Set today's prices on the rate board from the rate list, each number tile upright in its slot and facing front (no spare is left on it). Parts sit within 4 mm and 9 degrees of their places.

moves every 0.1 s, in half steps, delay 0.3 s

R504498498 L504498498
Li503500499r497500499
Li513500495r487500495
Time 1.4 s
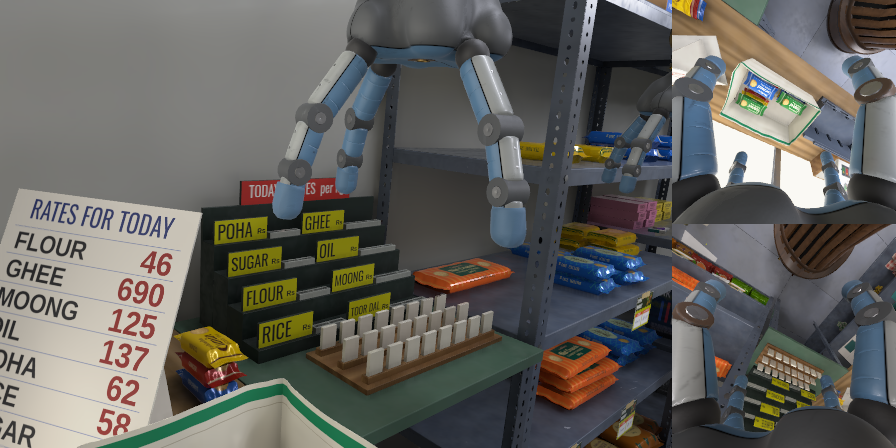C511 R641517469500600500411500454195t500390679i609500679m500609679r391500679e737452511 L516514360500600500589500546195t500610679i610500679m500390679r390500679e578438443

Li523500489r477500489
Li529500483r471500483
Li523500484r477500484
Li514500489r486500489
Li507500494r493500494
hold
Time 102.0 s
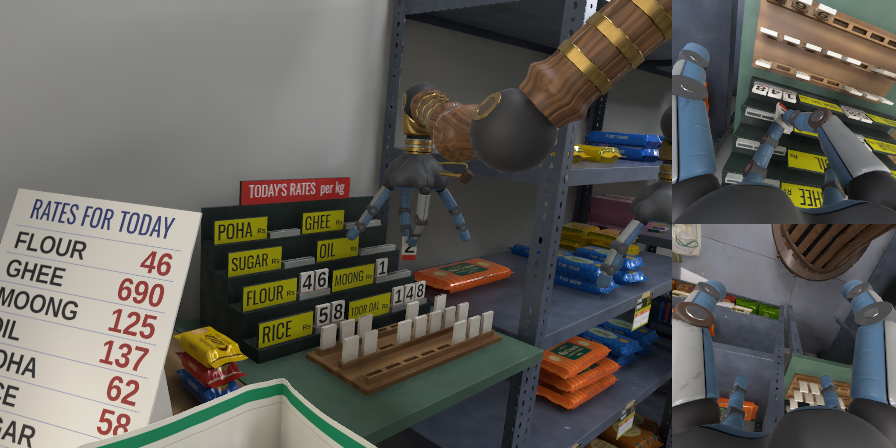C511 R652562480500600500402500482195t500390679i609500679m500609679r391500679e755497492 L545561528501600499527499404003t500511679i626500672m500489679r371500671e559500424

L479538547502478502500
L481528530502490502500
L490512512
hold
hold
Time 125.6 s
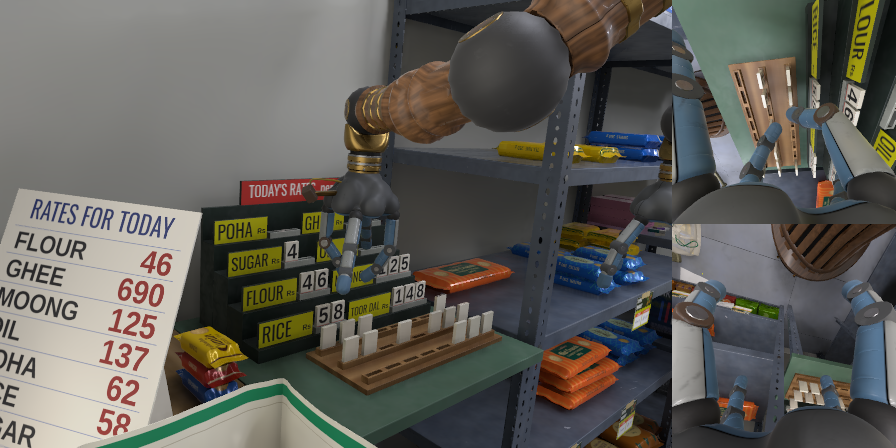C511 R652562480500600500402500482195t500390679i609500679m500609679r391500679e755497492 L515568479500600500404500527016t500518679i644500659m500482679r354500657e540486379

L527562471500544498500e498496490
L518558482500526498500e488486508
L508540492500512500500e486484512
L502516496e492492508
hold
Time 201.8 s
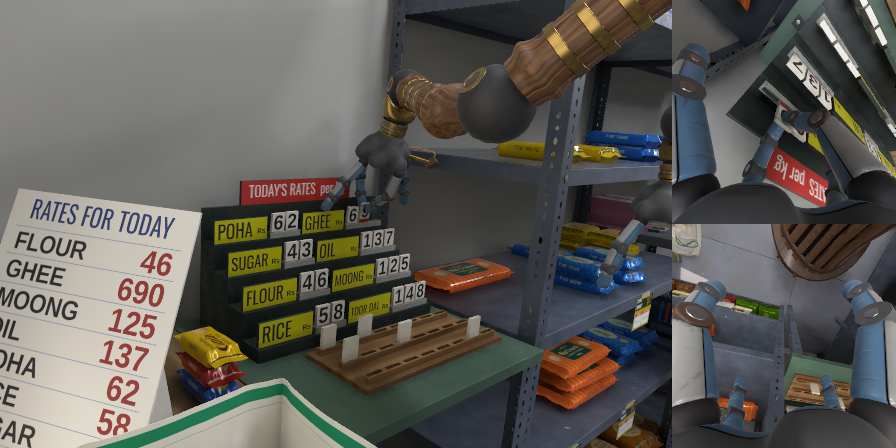C511 R652562480500600500402500482195t500390679i609500679m500609679r391500679e755497492 L524550561478594527560535428003t500511679i626500672m500488679r373500672e557491440

L502500502
hold
L500498498502500502500
hold
hold
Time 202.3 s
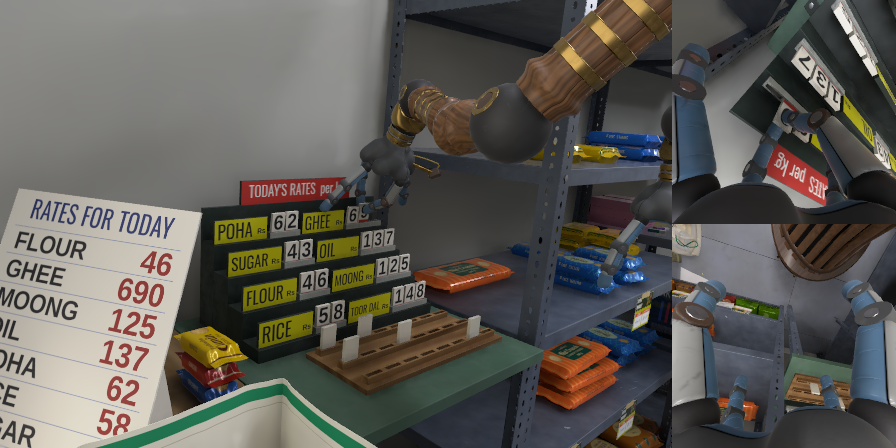C511 R652562480500600500402500482195t500390679i609500679m500609679r391500679e755497492 L523550562470588536556547432004t500510679i626500672m500487680r373500672e561498433

Lt500498499m500508496
Lt500499500m500503499
Lt500501500m500499500
hold
Lt500502500m500499499
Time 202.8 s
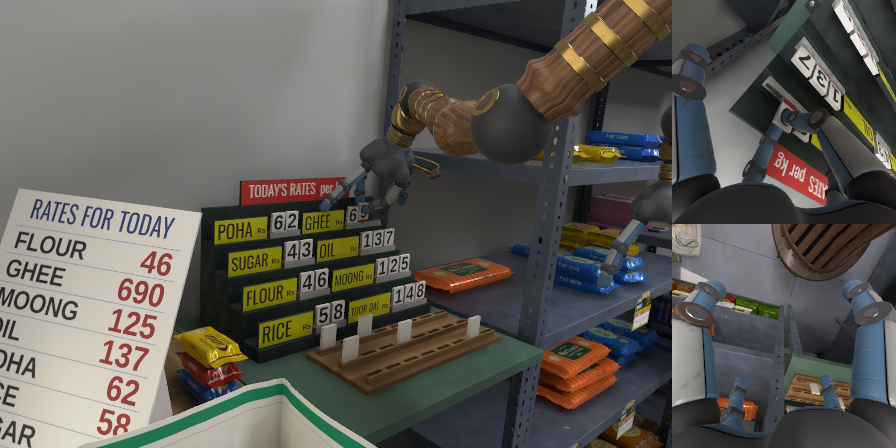C511 R652562480500600500402500482195t500390679i609500679m500609679r391500679e755497492 L523550562469588537556548433004t500510678i626500672m500486681r373500672e561498433

Lt500503500m500498499
Lt500504500m500497499
hold
L506494494
L517484480t500503500i510500494m500498500r491500494
L527476461i514500491m500499499r486500490e503512474
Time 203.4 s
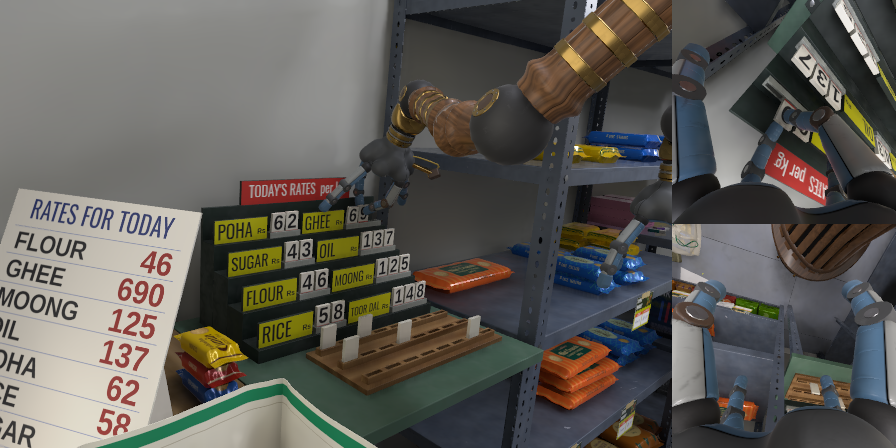C511 R652562480500600500402500482195t500390679i609500679m500609679r391500679e755497492 L523550562469588537556548433011t500514679i626500672m500483680r373500672e561498433

L532478433498504502500i514500490m500500499r485500489e507526448
L530486409494512504500i511500492r489500491e516536432
L520502408486528508500i507500494m500501500r493500495e510528434
L510514422480544511500i505500496r496500497e493510448
L504520438472558513500r498500498e473490461
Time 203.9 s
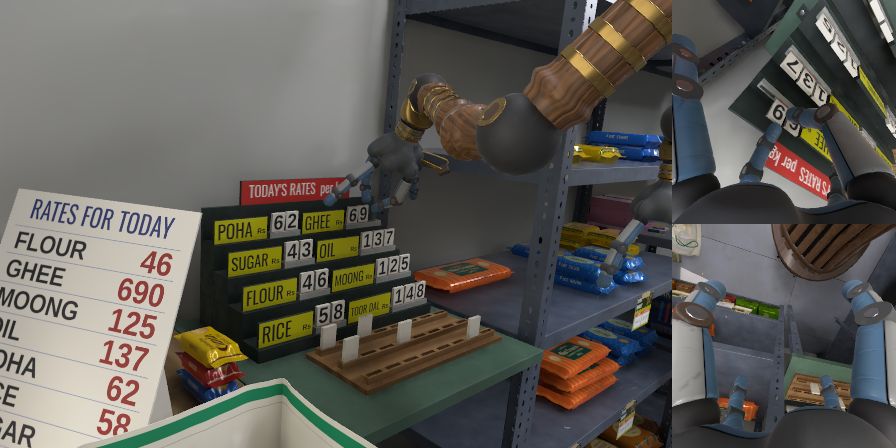C511 R652562480500600500402500482195t500390679i609500679m500609679r391500679e755496492 L527547554469588537555548432017t500517679i638500664m500481679r362500664e562502425

L499520450468570517500e457474471
L495520454468576517500e445462475
L495520452468580515500
L495520452468582513500
L497520454470582513500
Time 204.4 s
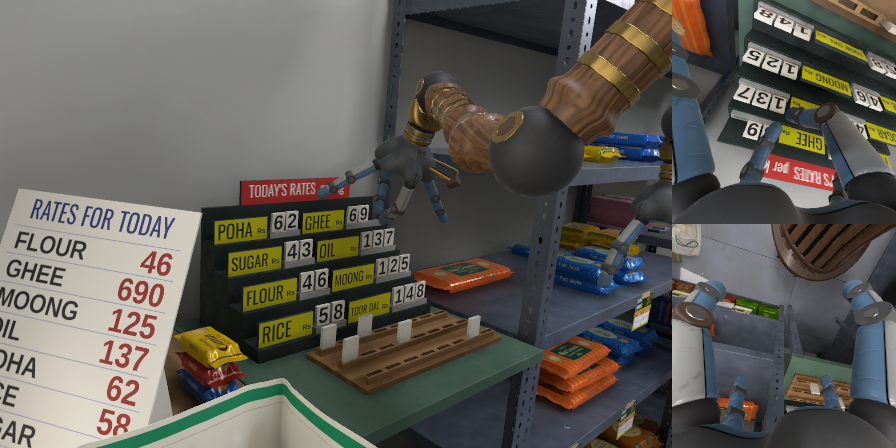C511 R652562480500600500402500482195t500390679i609500679m500609679r391500679e755497492 L530550534474591532512537408016t500518679i646500658m500482679r355500658e560505409

L495522456472582511500e442446487
L493524456472582509500e444442489
L493524458474582507500e450444493
L493524458476584505500e454446495
L493524458478584503500e458448497
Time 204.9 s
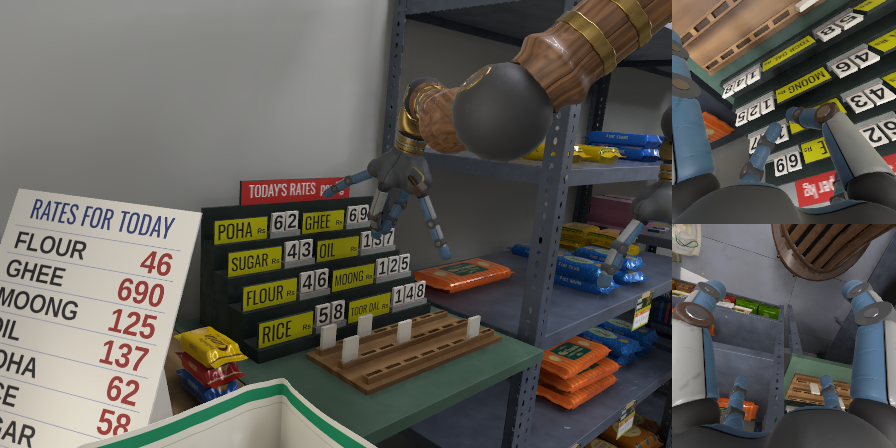C511 R652562480500600500402500482195t500390679i609500679m500609679r391500679e755497492 L529557522482596523438507421016t500518679i646500658m500482679r355500657e545493401

L493524460480584501500
L493526460482586500500
L493528460482586498500
L493530460484584498500
L491534460486582496500
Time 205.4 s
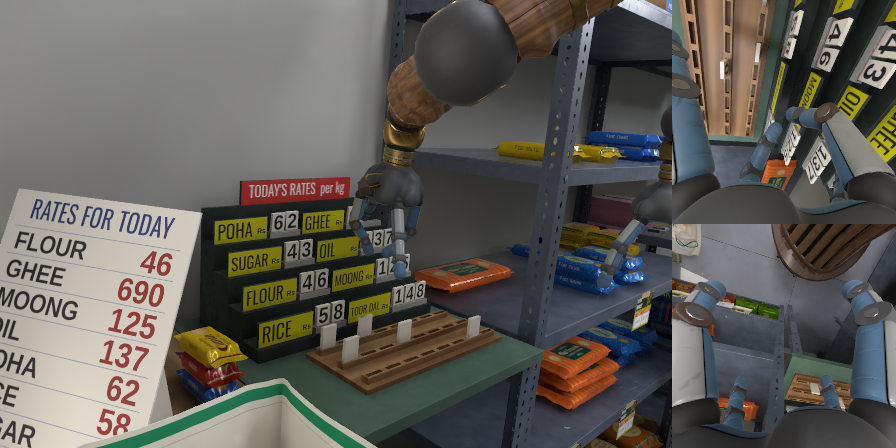C511 R652562480500600500402500482195t500390679i609500679m500609679r391500679e755497492 L527565511490599512401491491016t500518679i646500658m500482679r355500657e534479398

L489546450488570496500
L488558442492556496500
L489558450496536498500
L493548466498518498500
L498526482
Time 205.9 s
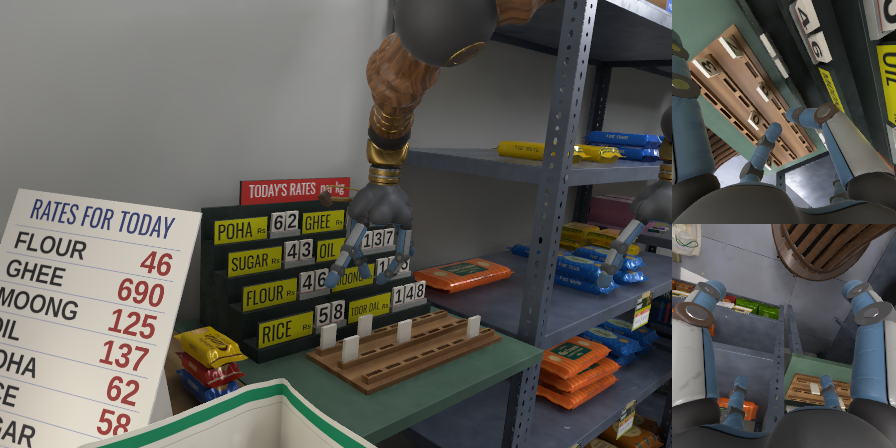C511 R652562480500600500402500482195t500390679i609500679m500609679r391500679e755497492 L524575499498600502423497564016t500518679i646500658m500482679r355500657e528470398

hold
hold
hold
L502514498
L502530498500500502500m500501500
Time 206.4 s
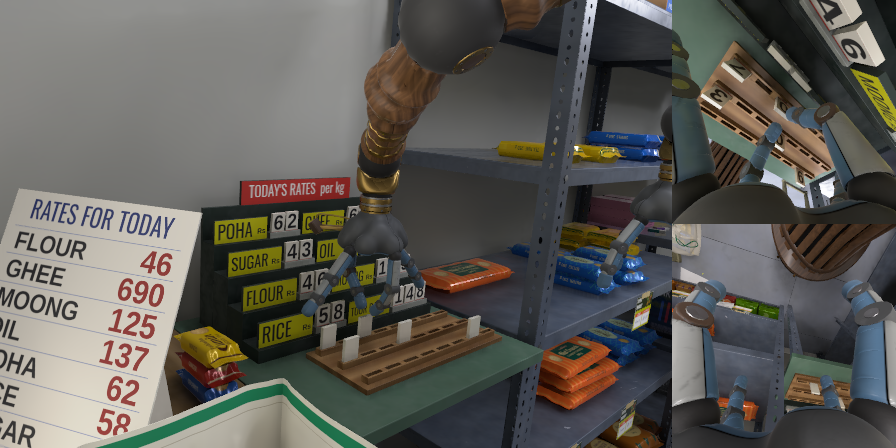C511 R652562480500600500402500482195t500390679i609500679m500609679r391500679e755497492 L522586491501600500436500577016t500518679i646500658m500482679r355500657e529472396

L504532500t500497498i499500501m500505497r502500502
L502520500t500498500i500500499m500503500r499500500
L502508498t500496500m500505500
Li501500499
L502498498500500500500t500496500m500505500
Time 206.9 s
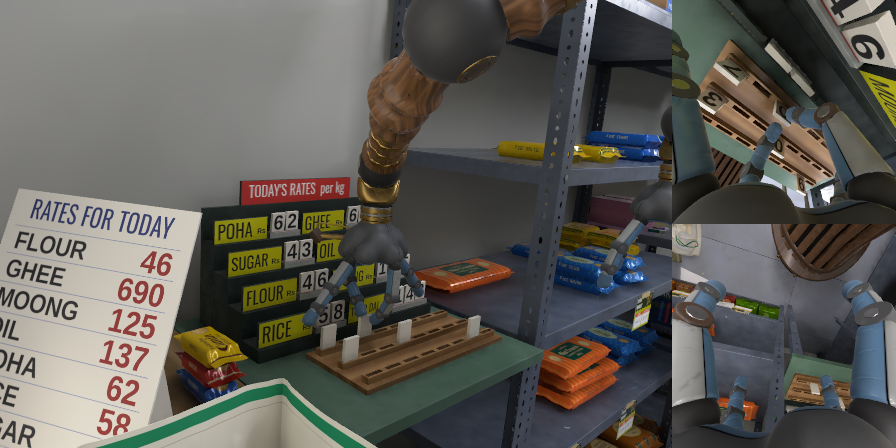C511 R652562480500600500402500482195t500390679i609500679m500609679r391500679e755497492 L523591491500600500436500576014t500517678i646500658m500483679r355500658e531475397

Lt500496501m500505500
Lt500496500m500505500
Lt500499498i502500498m500504497r501500501
Lt500497497i498500502m500507495r505500504
Li495500504m500506495r507500506
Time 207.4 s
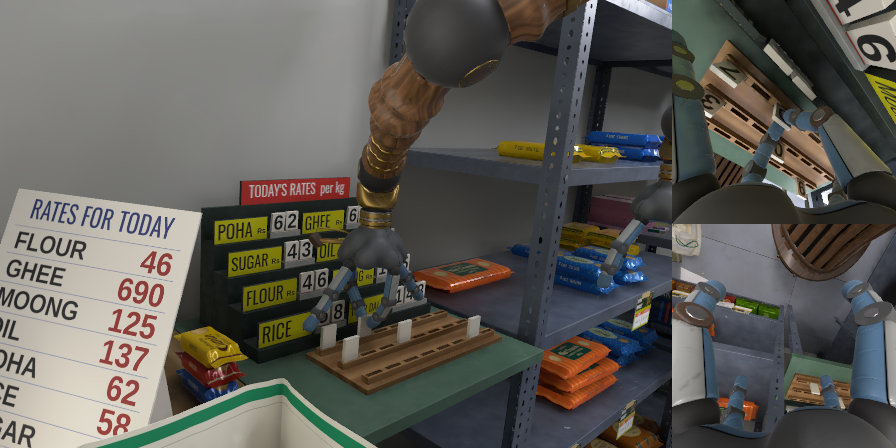C511 R652562480500600500402500482195t500390679i609500679m500609679r391500679e755497492 L522593491500600500435500576005t500513679i644500660m500488679r354500657e531475398

L502496498t500494498i494500504m500507497r508500506
L502490498i495500504r508500506
L502474498r508500506
L502452500i501500499m500508496r508500505e486474498
L502426504500492500500r507500505e480464493
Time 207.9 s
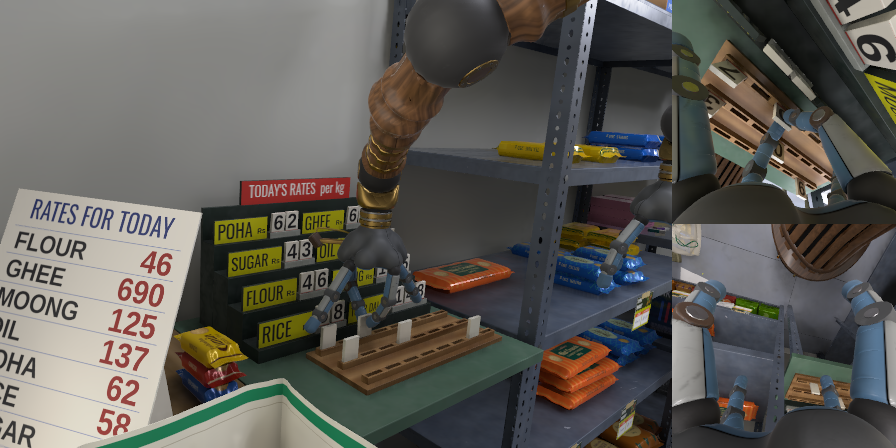C511 R652562480500600500402500482195t500390679i609500679m500609679r391500679e755497492 L522593491500600500435500576003t500512679i637500665m500490679r360500662e531475398

L504408510500484500500e480464493
L507414522502466502500r504500502e488478500
L509428534504448502500e498496512
L511446540506434500500e506512516
L511458540508424502500e512522518
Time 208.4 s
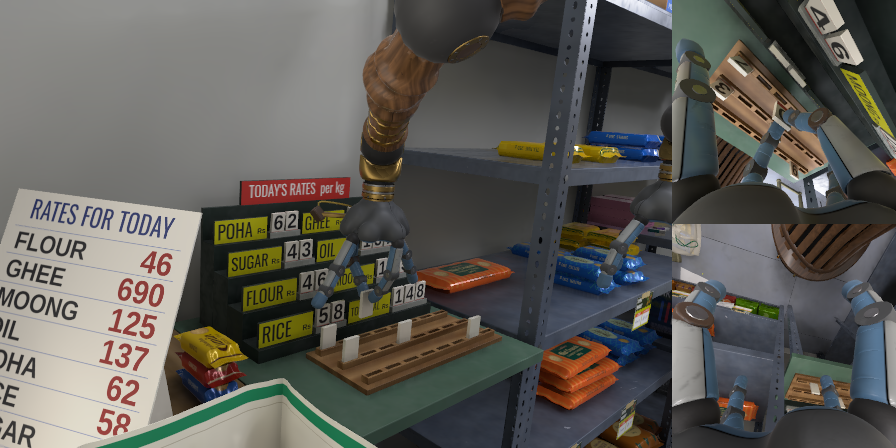C511 R652562480500600500402500482195t500390679i609500679m500609679r391500679e755496492 L523578492500600500431499572003t500512679i631500670m500489679r370500670e527468395

L511466540508418502500e517528520
L511468542508418500500e519530525
L511470544510418498500e521534529
L511470544512416498500e523534529
L511472546512416498500
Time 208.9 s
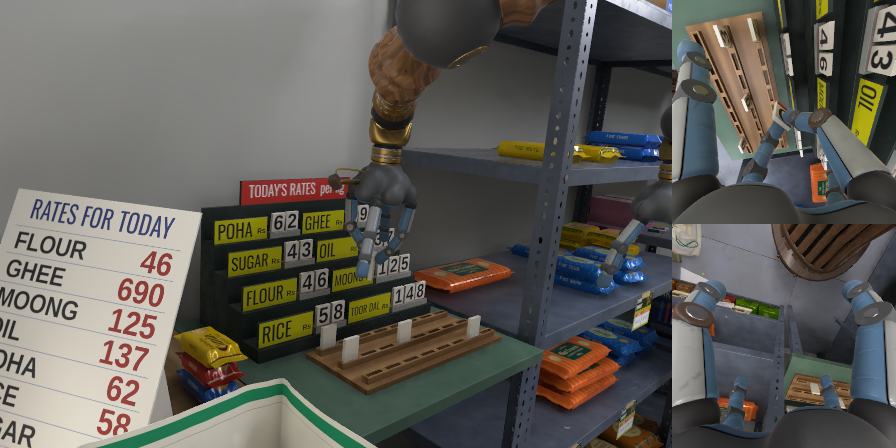C511 R652562480500600500402500482195t500390679i609500679m500609679r391500679e755497492 L524563503496600505401495516003t500512679i631500670m500489679r374500671e529471397

L511474546512418498500
L511478548514418498500
L511478548514418496500
L511478548516418494500e531530541
L511480548516420494500e531526543
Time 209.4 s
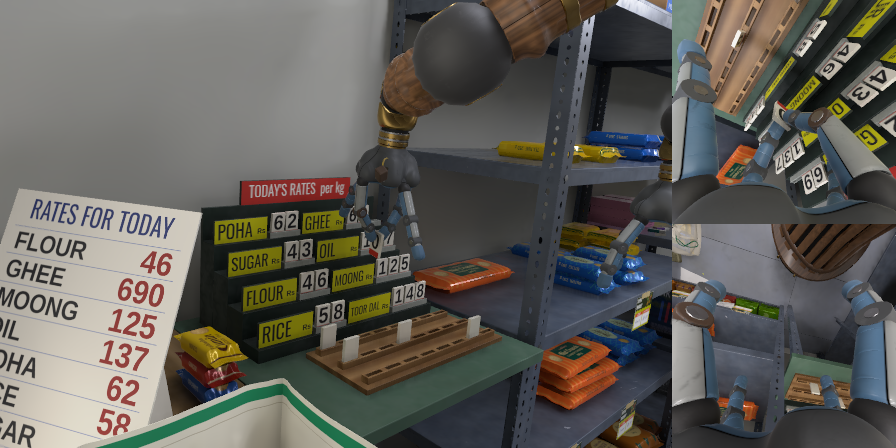C511 R652562480500600500402500482195t500390679i609500679m500609679r391500679e755496492 L527556516492599511420500441003t500512679i631500670m500489679r374500671e536481404

L511482548516420494500e533526545
L511482550518418492500e535526545
L511482552520418493500e535524545
L511484554520420493500e535518549
L512484566518428492500e530504563
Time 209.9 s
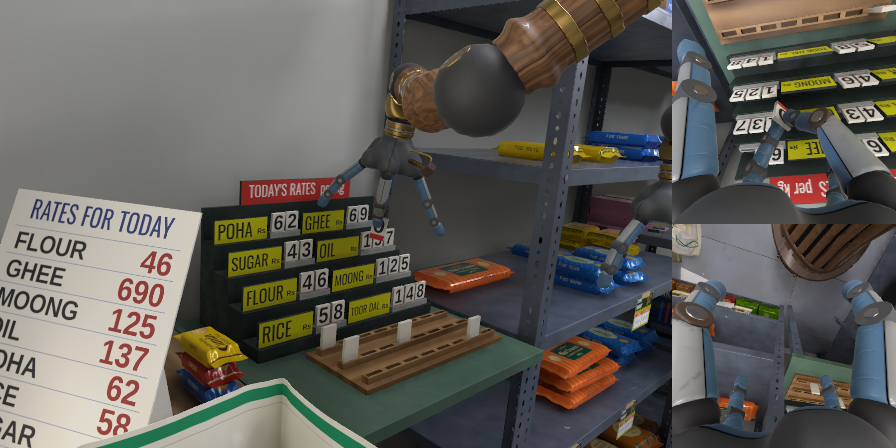C511 R652562480500600500402500482195t500390679i609500679m500609679r391500679e755497492 L528551530487598516485514402003t500512679i631500670m500489679r374500671e544489415

L512484580516440492500e524490577
L510486590512460494500e516474586
L508490592508480498500e512462588
L504496574504492502500e510464572
L499502548e507472548
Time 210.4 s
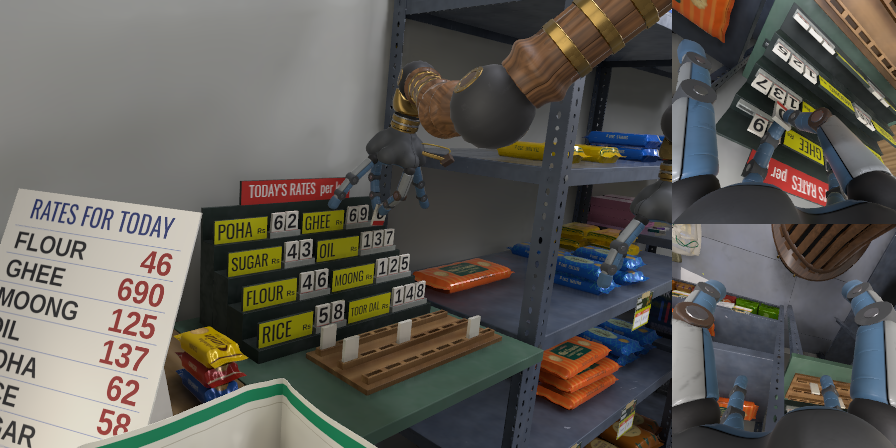C511 R652562480500600500402500482195t500390679i609500679m500609679r391500679e755497492 L530547549483596521554527420003t500512679i630500670m500489679r374500671e553492430

L497500520
L500496502
hold
L502496498502502500500
L502498500
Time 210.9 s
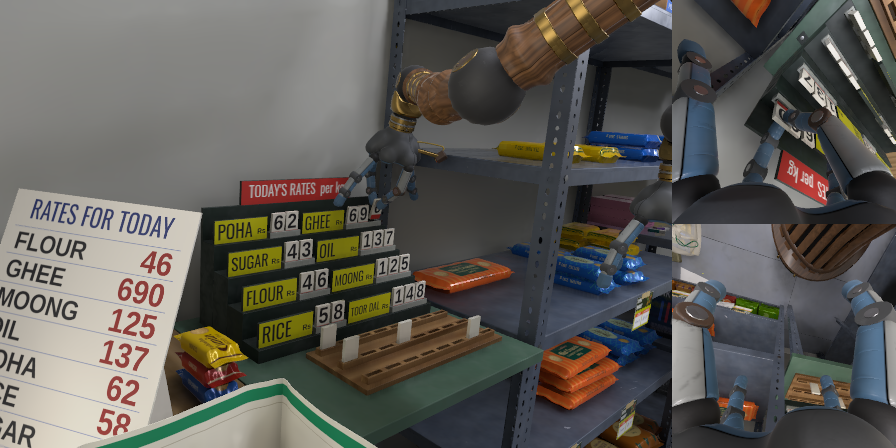C511 R652562480500600500402500482195t500390679i609500679m500609679r391500679e755497492 L531547566481596521562528427003t500512679i630500670m500489679r374500671e555485446

hold
hold
L502500498
L502506498
L502508498
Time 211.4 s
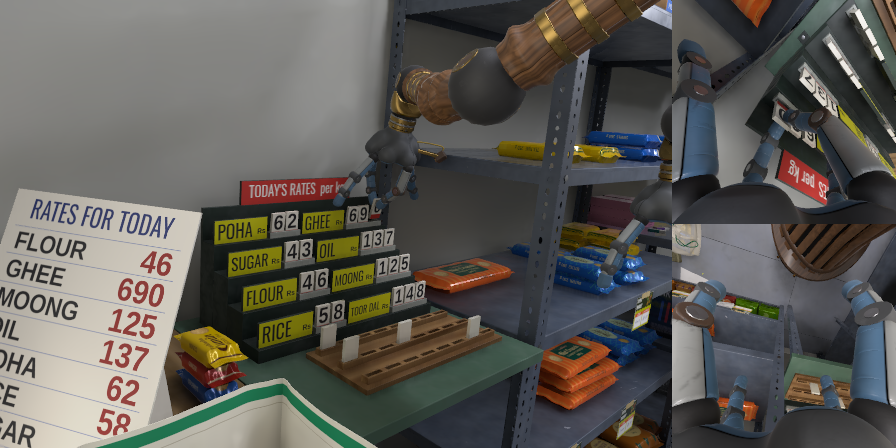C511 R652562480500600500402500482195t500390679i609500679m500609679r391500679e755497492 L530547566481596522561529427003t500512679i630500670m500489679r374500671e555485446

L502506500
L500502502504500504500
L500500502510500508500
L502502500514500512500
L500502500518500514500
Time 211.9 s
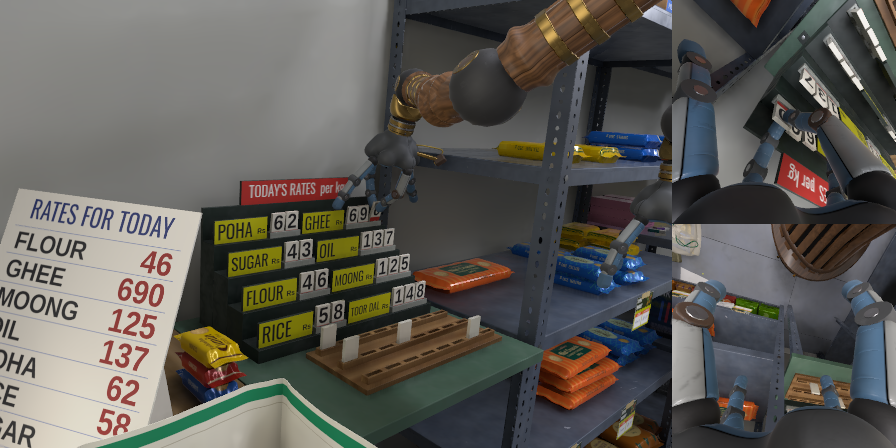C511 R652562480500600500402500482195t500390679i609500679m500609679r391500679e755497492 L530549566481596522561529427003t500512679i630500670m500489679r374500671e555485446

L500502500516500512500
L498500500514500510500
L502500502510500508500
L502498500504500504500
hold
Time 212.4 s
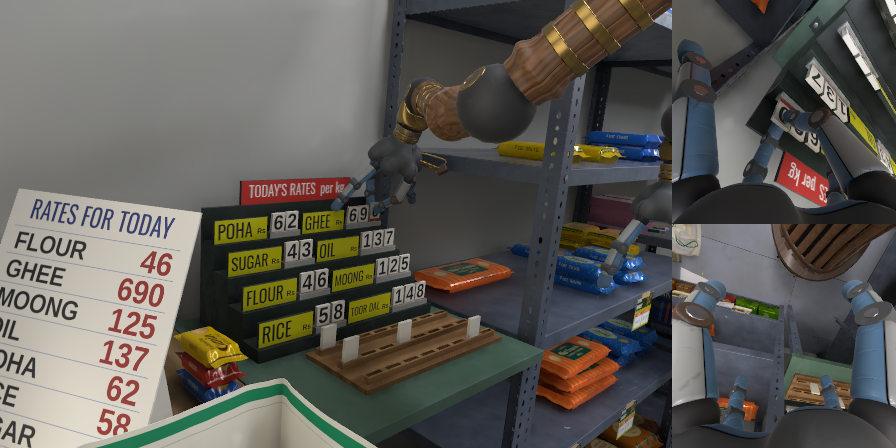C511 R652562480500600500402500482195t500390679i609500679m500609679r391500679e755497492 L529550567472590533558543431003t500511679i630500670m500488680r374500671e557491439

hold
Lt500498499i502500498m500505497
Lt500501500i501500500m500501500
Lm500499500
Lt500502500i502500499m500499499
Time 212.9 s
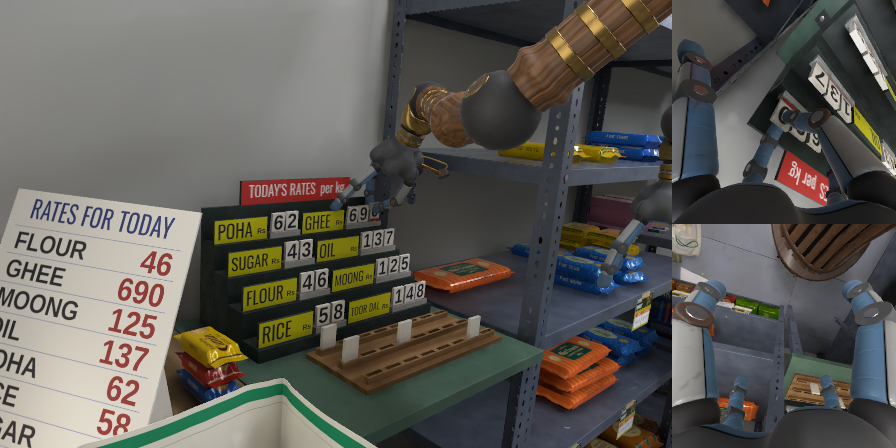C511 R652562480500600500402500482195t500390679i609500679m500609679r391500679e755497492 L529550568469588537556548433004t500511679i630500670m500488681r373500671e558493437

Lt500502500m500498499
Lt500503500m500498499
Lt500504500m500497500
Lt500502500
L502490490t500503500i504500497m500496500r495500497
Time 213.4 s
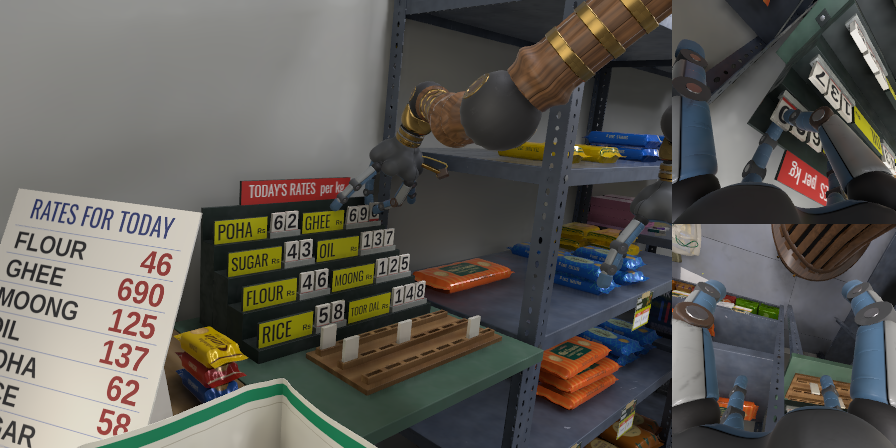C511 R652562480500600500402500482195t500390679i609500679m500609679r391500679e755497492 L529550568469588537556548433008t500513679i631500670m500485680r373500671e558493437

L499476478i509500493m500498499r493500495
L493464458500502500500i510500492m500499499r487500491
L486456434498504500500i510500492r488500492e481506451
L480454417496510498500t500505500i508500494m500496499e476506439
L476454409492518498500t500510500m500490499r493500495e476502435
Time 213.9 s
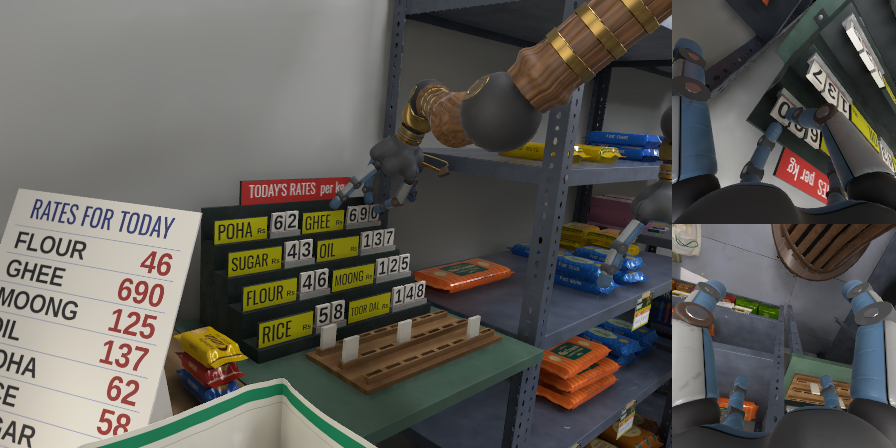C511 R652562480500600500402500482195t500390679i609500679m500609679r391500679e755497492 L529548566469588537556548433016t500517679i634500668m500481680r370500669e558494435

L476456407490524496500t500511500i503500498m500489500r496500496e474498435
L476456407490526496500e472492435
L476458405490528496500
L476458405490528496500r495500496
L476458405490528494500r495500496
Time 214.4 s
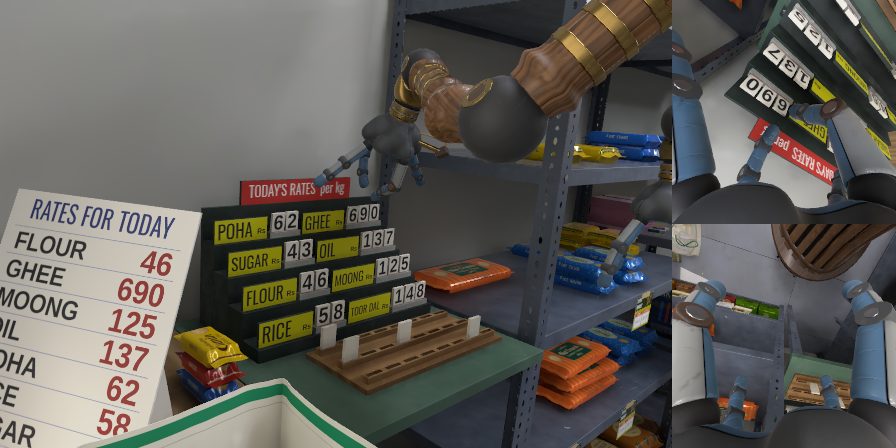C511 R652562480500600500402500482195t500390679i609500679m500609679r391500679e755497492 L523536544475589537548545424032t500526679i645500659m500474678r355500658e552497417

L476456405490528494500e472478441
L476456405492526496500e474476439
L476458403494524496500e480480439
L476458405494518496500e487484444
L478458409e493488448
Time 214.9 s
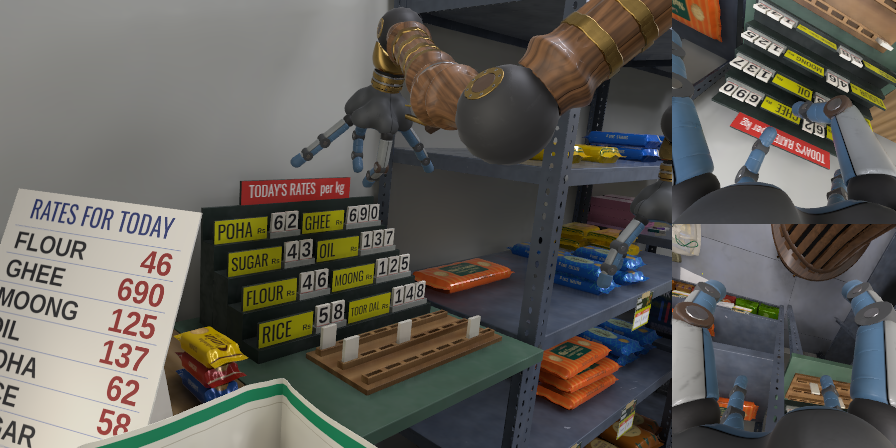C511 R652562480500600500402500482195t500390679i609500679m500609679r391500679e755497492 L517525519487593536527538411040t500530679i646500658m500470679r355500659e547495398

L482464424498502498500e497490456
L487472444
L493482466
L498492486
L502498496
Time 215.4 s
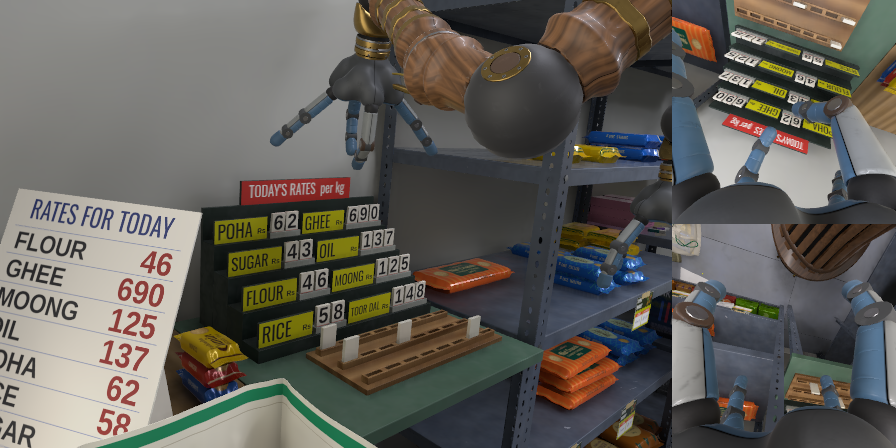C511 R652562480500600500402500482195t500390679i609500679m500609679r391500679e755497492 L511515495493594535516535408040t500530679i646500658m500470679r354500658e546492381

hold
hold
hold
hold
hold
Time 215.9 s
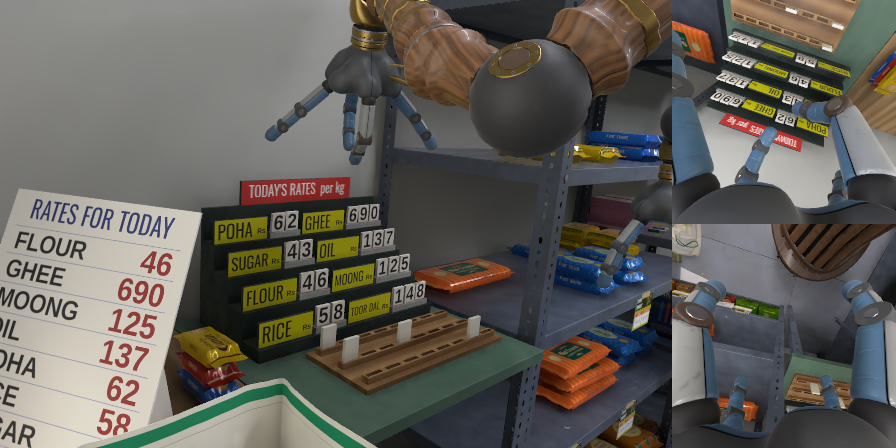C511 R652562480500600500402500482195t500390679i609500679m500609679r391500679e755496492 L509513491494594534516534408040t500530679i646500658m500470679r354500658e546492378

hold
hold
hold
hold
hold
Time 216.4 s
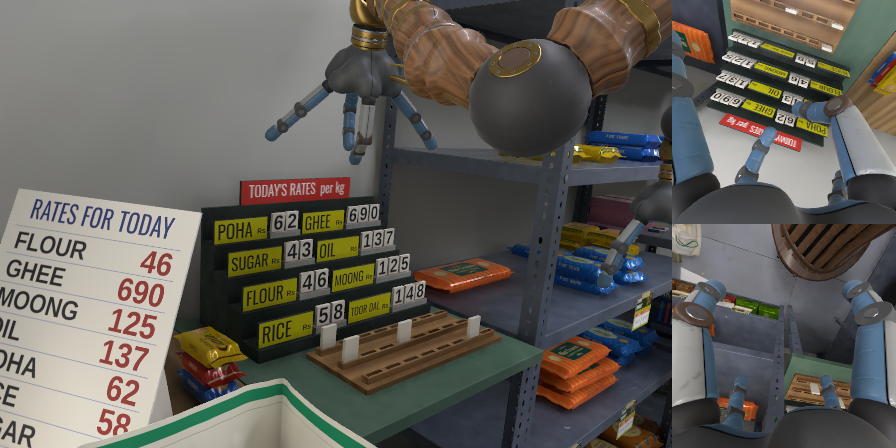C511 R652562480500600500402500482195t500390679i609500679m500609679r391500679e755496492 L509513491494594534516534408040t500530679i646500658m500470679r354500658e546492378

hold
hold
hold
hold
hold
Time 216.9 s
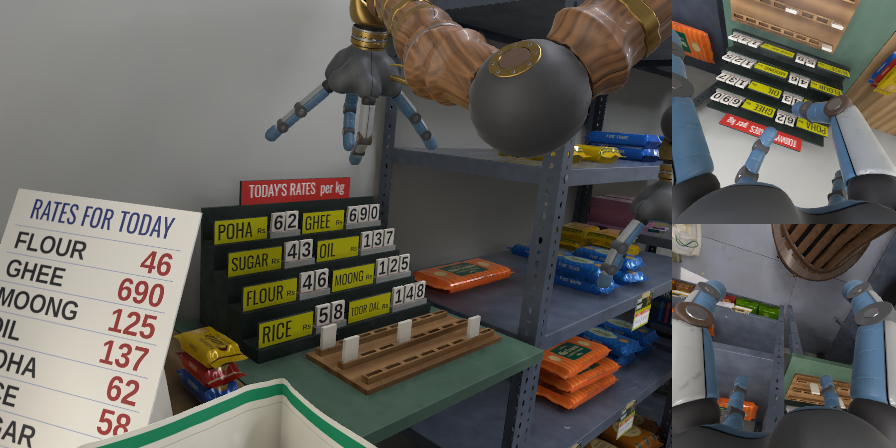C511 R652562480500600500402500482195t500390679i609500679m500609679r391500679e755496492 L509513491494594534516534408040t500530679i646500658m500470679r354500658e546492378

done
